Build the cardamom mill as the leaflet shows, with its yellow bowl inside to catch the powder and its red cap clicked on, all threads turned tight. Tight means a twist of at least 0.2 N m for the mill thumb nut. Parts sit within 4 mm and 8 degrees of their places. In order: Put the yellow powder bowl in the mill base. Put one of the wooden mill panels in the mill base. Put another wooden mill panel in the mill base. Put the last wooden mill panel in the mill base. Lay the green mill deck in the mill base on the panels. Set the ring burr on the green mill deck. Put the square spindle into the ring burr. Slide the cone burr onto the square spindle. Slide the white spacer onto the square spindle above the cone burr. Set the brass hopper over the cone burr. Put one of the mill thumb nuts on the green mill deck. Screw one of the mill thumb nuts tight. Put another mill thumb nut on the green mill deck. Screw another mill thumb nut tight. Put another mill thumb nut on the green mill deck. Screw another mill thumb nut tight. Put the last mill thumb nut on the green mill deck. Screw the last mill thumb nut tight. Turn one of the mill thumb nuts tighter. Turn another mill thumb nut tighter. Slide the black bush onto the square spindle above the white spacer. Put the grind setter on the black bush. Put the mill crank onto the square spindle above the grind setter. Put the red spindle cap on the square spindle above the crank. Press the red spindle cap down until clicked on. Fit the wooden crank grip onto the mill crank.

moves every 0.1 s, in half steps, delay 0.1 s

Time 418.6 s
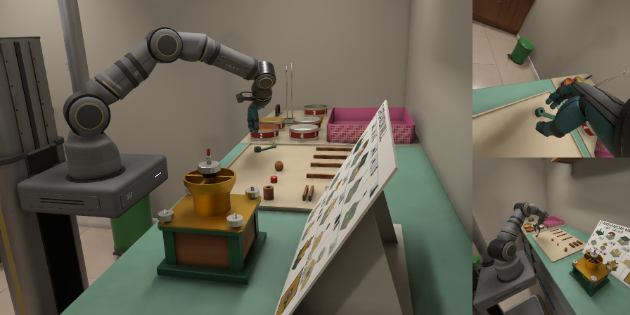C517 R511577587499600500480500598035t513515604i520563606m506563606e453506531

R508522543501492497500
R504512522
R502504508500498500500
hold
hold
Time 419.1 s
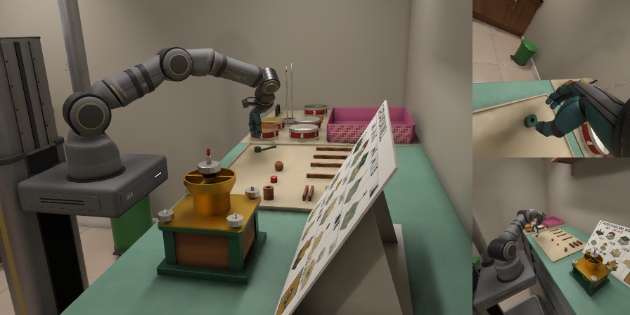C517 R513582597500600500474500597035t513515604i520563606m506563606e456517536

hold
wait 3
R500498496
hold
hold
hold
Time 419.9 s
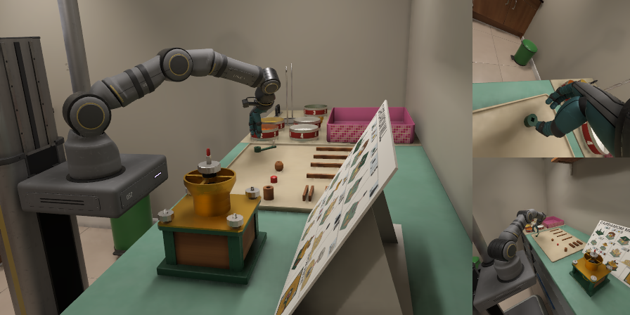C517 R513582597500600500474500597035t513515604i520563606m506563606e456517536

R498512496
R497528495
R499542494
R500548496
R499546498
R499538498
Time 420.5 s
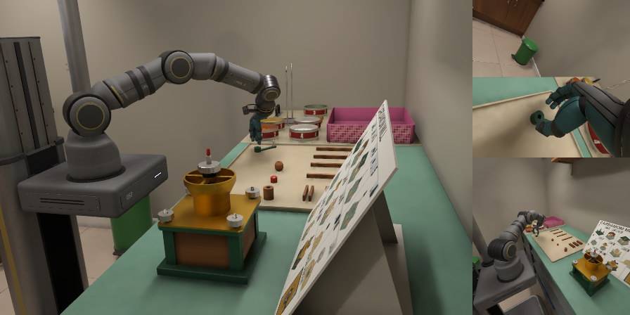C517 R513589596500600500474500597035t513515604i520563606m506563606e457519536

R499522498
hold
hold
Rt500503501i500496500m500497500
Rt500505501i500494500m500494500
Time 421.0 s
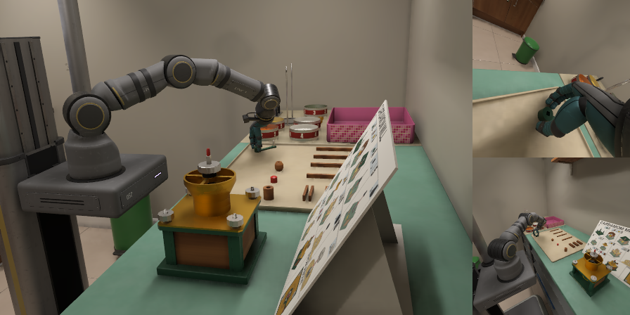C517 R513594596500600500474500597035t513515604i520563606m506563606e458521536

Rt500505500i500494500
Rt500506500i500493500m500494500
Rt500506500i500493500m500494500
Rt500505500i500493500m500494500
Rt500500499i500493499m500499499
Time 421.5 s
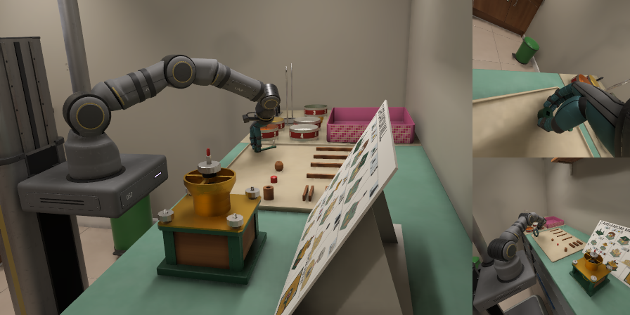C517 R513594596500600500474500597020t513522605i520555606m506556606e458521536

Rt500505499i500497499m500498499
Rt501512497i499497498m499496498
Rt501516496i499496498m499494498
Rt501512497m500495499
Rm500495498
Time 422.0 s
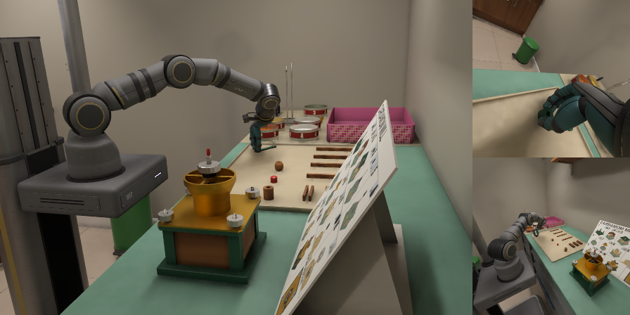C517 R513594596500600500474500597017t513524605i520552605m505554605e458521536

Rm500494498
hold
hold
R500486496t501512497i499494499
R497474490502504499500
R496460478502510499500i499494498
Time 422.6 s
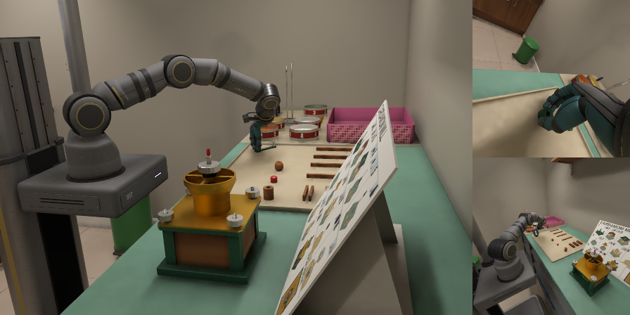C517 R513594596500600500474500597017t513524605i521552605m505554605e458521536

R494454465500516500500
R493444445500522500500t501513496m500493497
R489440429500530500500t501514496i498494498e459412467
R485442411500536500500t501515496i498493498m499492497
R484448401501540502500
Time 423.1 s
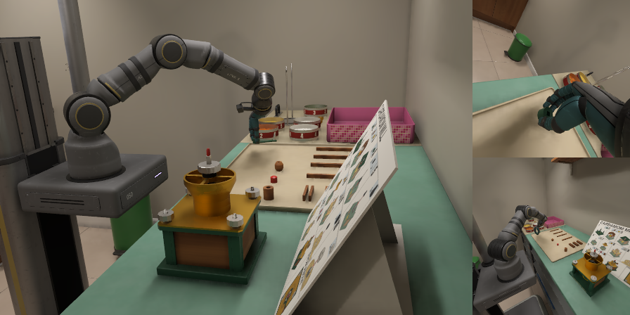C517 R512583587500600500488500599017t513524605i521552605m506554606e453506530

R485454394501542502500
R484456392499544503500
R481458391498544501500
R481460391498544501500
R483460390500544500500
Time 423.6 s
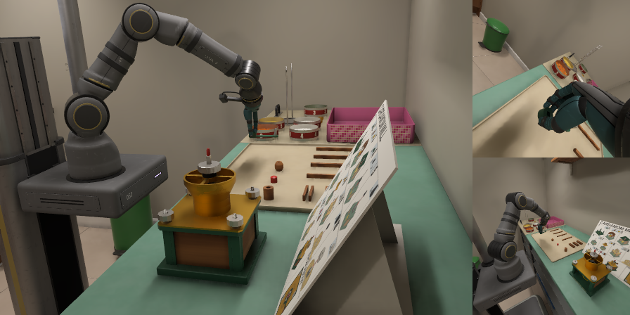C517 R508572564500600501522499598016t513524605i520552605m505554606e439488519

R484462392500544500500
R483462390498544501500
R482462393499542503500
R483462390499542503500
R483464390500544500500
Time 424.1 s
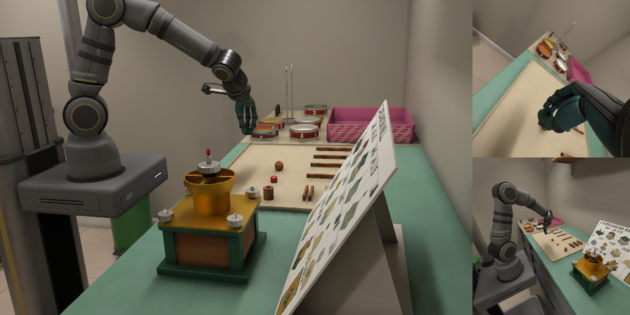C517 R504565541500600501551499586016t513524605i520552605m505554606e424479510

R483466390500544500500
R483466390500544500500
R483464390498544501500
R483466390498544501500
R483466390498542501500
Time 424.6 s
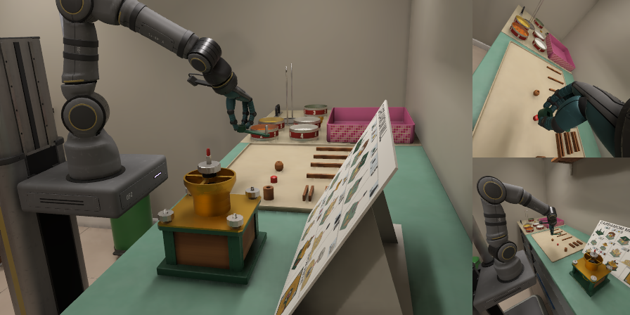C517 R500556513500600501580499560016t513524605i520552605m505554606e410476504

R485468389500542500500
R485468389500544500500
R483468390501544502500
R483468390499544503500
R483470390498544501500
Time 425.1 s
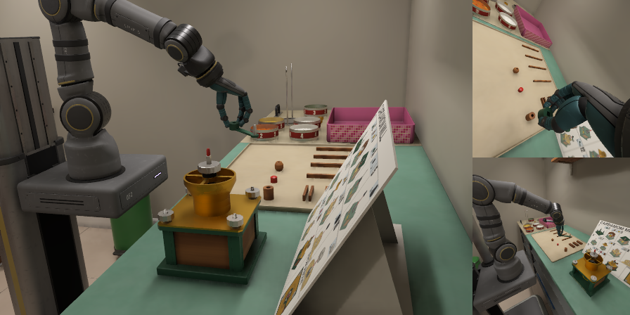C517 R496548488500600501596499529016t513524605i520552605m505554606e402476503

R485470389498544501500
R484472387500544500500
R484472387500544500500
R484474387498544501500t500514496
R482476388498544501500
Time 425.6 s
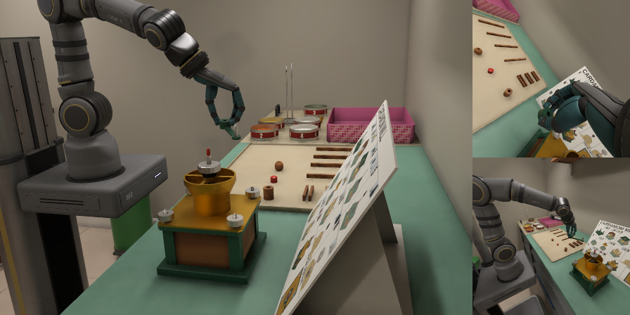C517 R492542463500600502600500494016t513524605i520552605m505554606e402476502

R482480388498544501500
R483486390500544500500
R484492392500542500500
R487498403498538501500
R488502419498532501500
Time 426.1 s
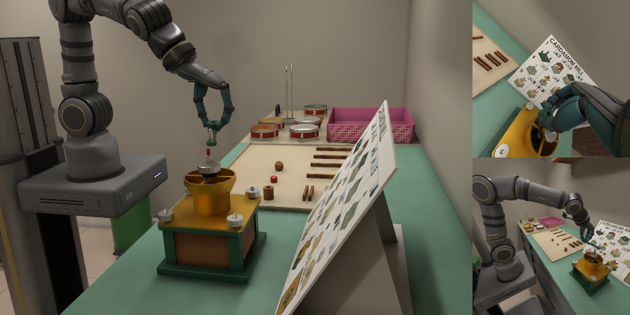C517 R487537437500600502592501460016t512524605i520552605m505554606e409477500

R492504439498526501500
R494506456499518498500
R496504475497510499500
hold
hold
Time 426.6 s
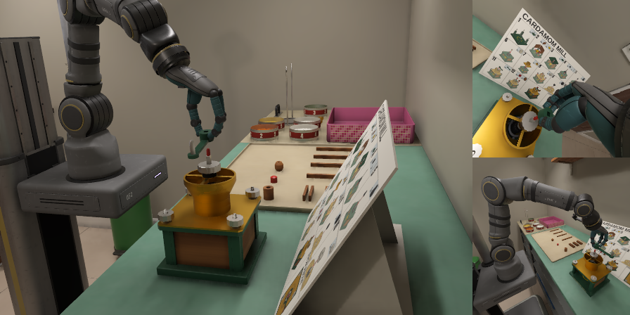C517 R485538423500600501583500444016t512524605i520552605m505554606e416478497

hold
hold
hold
R503502501
hold
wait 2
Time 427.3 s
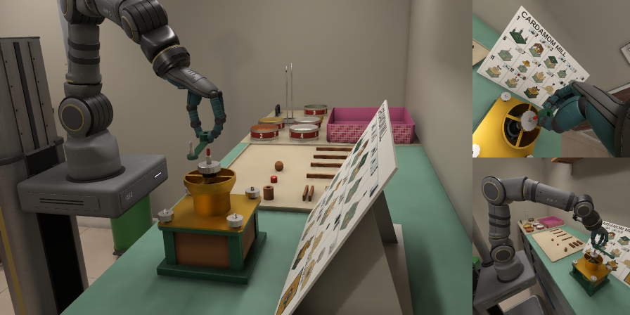C517 R486539423500600500582500443016t512524605i520552605m505554606e416478497

R500500500
R502504504496498502500
R503506505493496504500
R504510507491494504500
R503510505491494504500
R502512504493496504500
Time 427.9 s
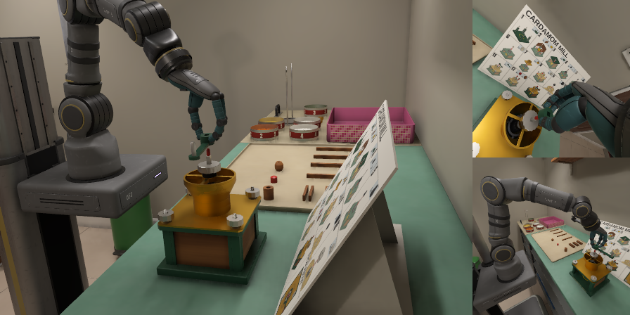C517 R486540424498600496584499445016t512524605i520552605m505554606e415478497

R501510502
R501512502
R500512500
R500514500
R500512500
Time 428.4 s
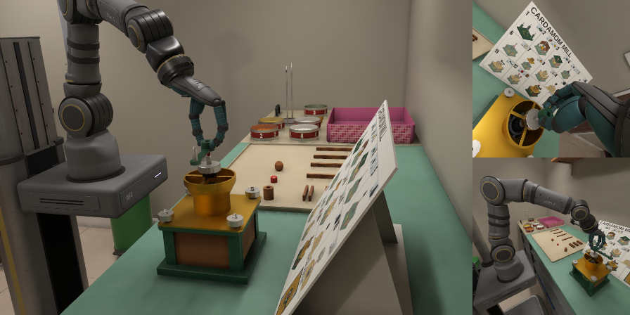C517 R486543425497600494584499446016t512524605i520552605m505554606e415478498

R500512500
R502512499
R502512499
R500512500498502501500
R498512501497506499500
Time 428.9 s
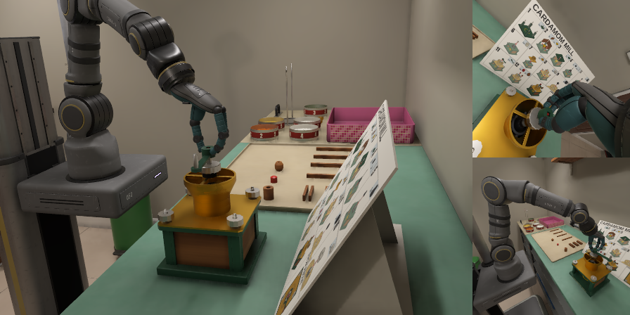C517 R486546425497600494584499446016t512524605i520552605m505554606e416478497

R500512500497508499500
R500512500499506498500
R500512500499504498500
R500508500
hold
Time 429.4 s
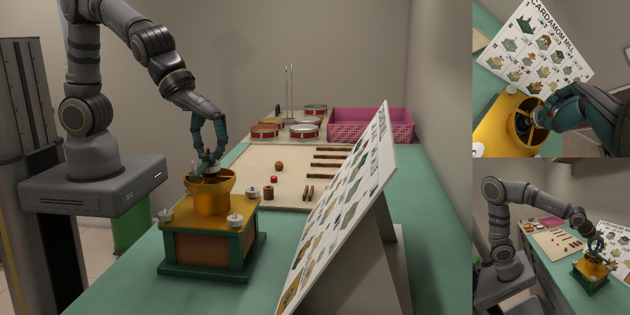C517 R486549425498600492582497443016t512524605i520552605m505554606e416478498

hold
Rt501511497i499495498m500494497
Rt500504499i500498499m500498499
Rt500499500i500501500m500501500
Rt500499500i500501500m500501500
